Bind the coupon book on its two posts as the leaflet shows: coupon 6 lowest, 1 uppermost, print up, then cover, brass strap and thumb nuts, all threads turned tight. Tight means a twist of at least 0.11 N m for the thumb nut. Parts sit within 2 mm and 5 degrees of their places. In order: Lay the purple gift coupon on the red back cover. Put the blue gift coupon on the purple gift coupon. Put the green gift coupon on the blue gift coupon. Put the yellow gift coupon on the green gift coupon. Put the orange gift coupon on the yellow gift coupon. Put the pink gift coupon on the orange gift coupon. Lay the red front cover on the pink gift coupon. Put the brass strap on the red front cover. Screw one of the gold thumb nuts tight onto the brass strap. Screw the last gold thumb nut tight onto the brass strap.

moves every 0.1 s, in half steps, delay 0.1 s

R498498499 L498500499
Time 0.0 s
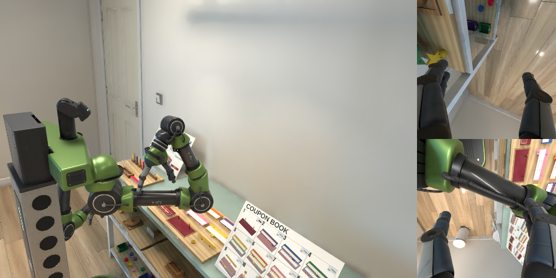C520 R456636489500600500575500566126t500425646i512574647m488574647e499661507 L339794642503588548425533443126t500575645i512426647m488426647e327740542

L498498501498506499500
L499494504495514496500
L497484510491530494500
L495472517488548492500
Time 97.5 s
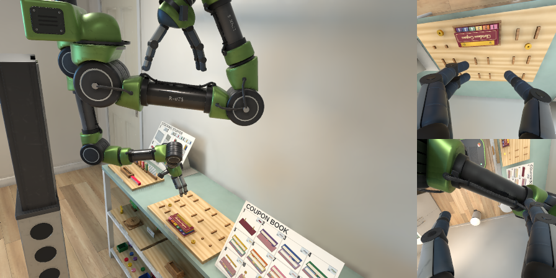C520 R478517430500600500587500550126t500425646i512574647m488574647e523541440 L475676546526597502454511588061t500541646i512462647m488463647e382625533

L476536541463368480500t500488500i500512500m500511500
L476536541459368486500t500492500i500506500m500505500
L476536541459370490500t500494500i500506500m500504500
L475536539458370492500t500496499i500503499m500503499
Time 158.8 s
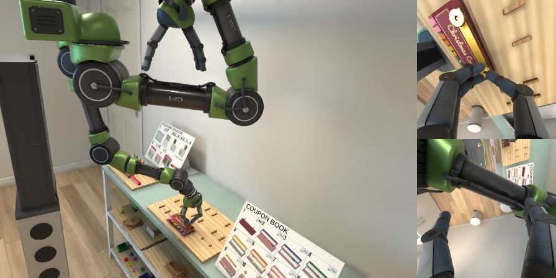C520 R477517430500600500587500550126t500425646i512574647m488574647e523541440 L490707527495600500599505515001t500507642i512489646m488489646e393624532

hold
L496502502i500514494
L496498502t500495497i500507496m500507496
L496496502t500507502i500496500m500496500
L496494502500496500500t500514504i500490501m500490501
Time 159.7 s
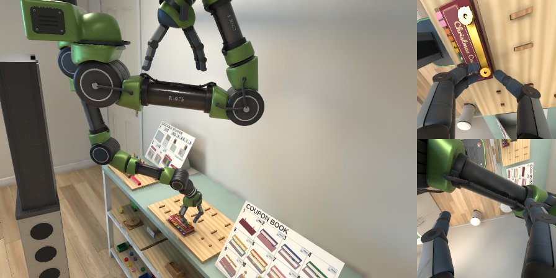C520 R478517430500600500587500550126t500425646i512574647m488574647e523541440 L490706527495600498594506534027t500523646i512479647m488479646e393624532

L498498503500370500500t500499500
L495500504503362499500
L495498504503360499500
L493498503503360499500
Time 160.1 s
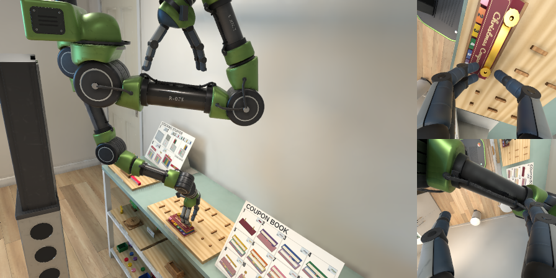C520 R478517430500600500587500550126t500425646i512574647m488574647e523541440 L489706527497600494546506589027t500522646i512479646m488479646e401622529

L494498501502358501500
L493498500502358501500
L493498500501358503500
L491500499501360503500
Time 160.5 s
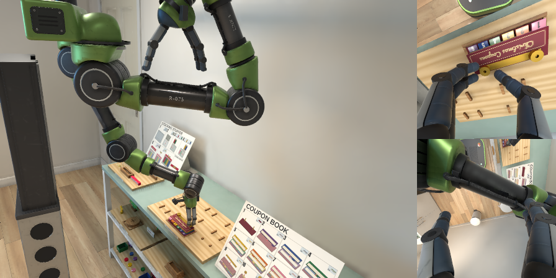C520 R478517430500600500587500550126t500425646i512574647m488574647e523541440 L489706528503600495466506594026t500522646i512479646m488479646e413617527

L492500497499360502500
L493498496499360502500
L495498497499358502500
L495498497499358502500
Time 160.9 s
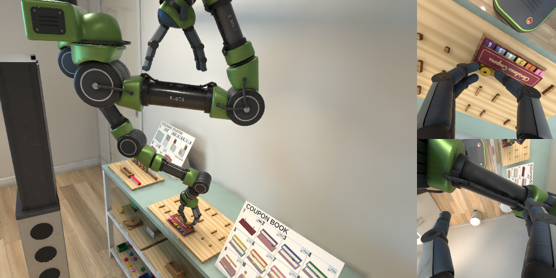C520 R478517430500600500587500550126t500425646i512574647m488574647e523541440 L489707527506600499408506540026t500522646i512479646m488479646e423611528

L496498495497358501500
L496498495497360501500
L498498496497360501500
L498498496497360501500
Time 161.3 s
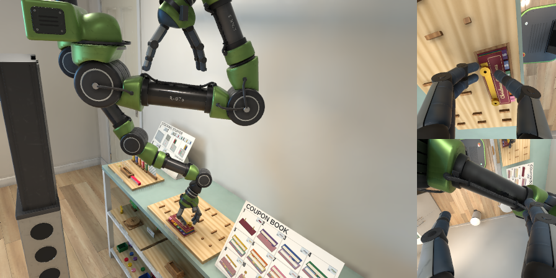C520 R478517430500600500587500550126t500425646i512574647m488574647e523541440 L489707526505600503409506460026t500522646i512479646m488479646e425611532

L499498497498358499500
L499500497498358499500
L501500498498358499500
L503500499497358498500
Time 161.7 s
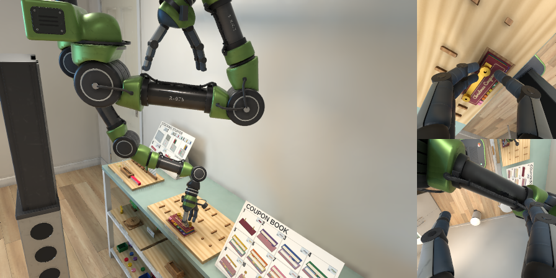C520 R478517430500600500587500550126t500425646i512574647m488574647e523541440 L489707526502600506458506410026t500522646i512479646m488479646e416616535

L504498501498360496500
L504498501499360497500
L503498502499362497500
L503500502501364496500
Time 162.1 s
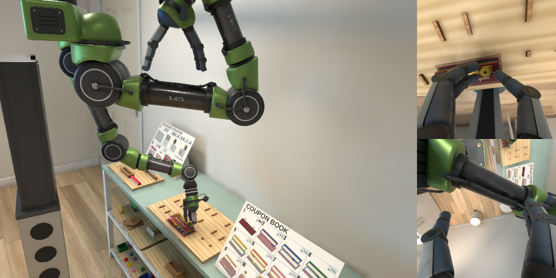C520 R478517430500600500587500550126t500425646i512574647m488574647e523541440 L490707526496600505547506412026t500522646i512479646m488479646e403621535

L501500503501376496500
L499500504501394496500
L499498504501426496500
L499498502
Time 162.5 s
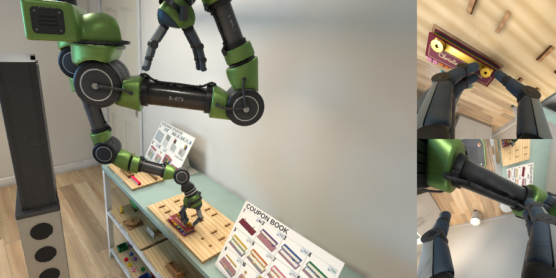C520 R478517430500600500587500550126t500425646i512574647m488574647e523541440 L490707527494600502592506462026t500522646i512479646m488479646e395623533

hold
L497500501501496498500
L497500501
hold
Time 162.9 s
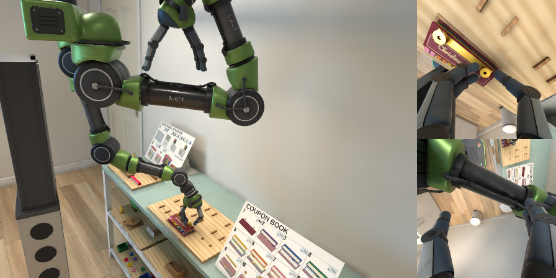C520 R478517430500600500587500550126t500425646i512574647m488574647e523541440 L490707527495600501596505473026t500522646i512479646m488479646e394624533

hold
Lt500495500i500504500m500505500
hold
Lt500495500i500504500
Lt500495500i500504500m500505500
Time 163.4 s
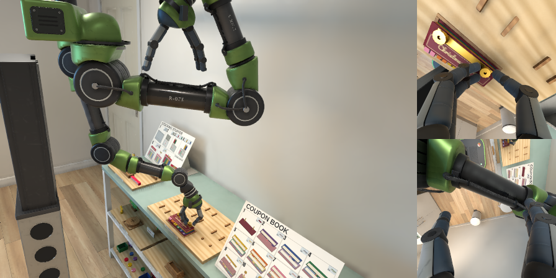C520 R478517430500600500587500550126t500425646i512574647m488574647e523541440 L490707527495600501596505473019t500518646i512482646m488483646e393624533

Lt500495500i500504500m500505500
Lt500495500i500504500m500505500
Lt500500499i500505500m500499500
Lt500500499i500505500
Lt500491496i500505498m500508497
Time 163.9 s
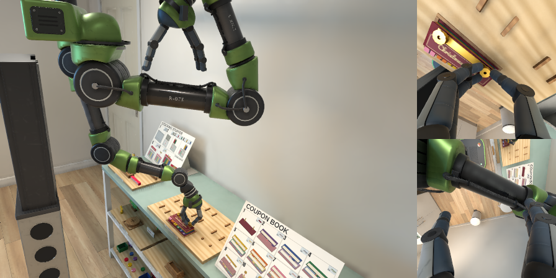C520 R478517430500600500587500550126t500425646i512574647m488574647e523541440 L490707527495600501596505473013t500515646i512486647m488485647e393624533

L497500501t500482492i500510495m500515494
Lt500482493i500511495m500514495
Li500511495
Lt500492497i500507497m500509497
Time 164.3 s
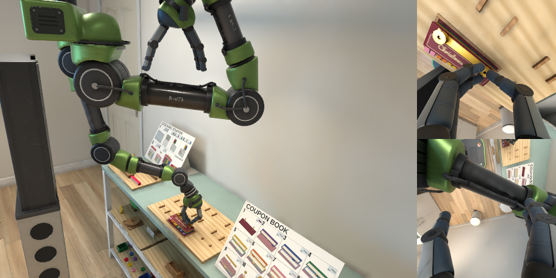C520 R478517430500600500587500550126t500425646i512574647m488574647e523541440 L490707526495600501596505473002t500507642i512489646m488488646e393624533

Lt500492497i500508497m500510496
L496504499500510500500m500511496
L497504498502532501500t500491496i500509496
L497506498502562501500t500490495i500510496m500512495
L495506497501594503500
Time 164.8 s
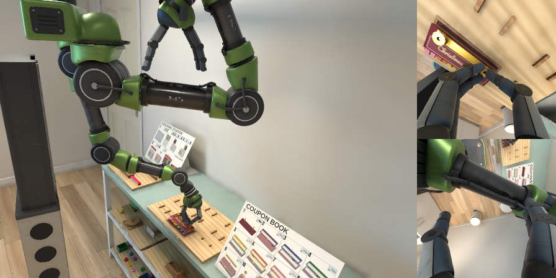C520 R477517430500600500587500550126t500425646i512574647m488574647e523541440 L490707526496600502594505467002t500507643i512489646m488488646e394623533

L495506497499618502500t500488494i500511495m500513494
L492506497497632501500i500512495m500514494
L491506499497640501500
L491506499497644501500
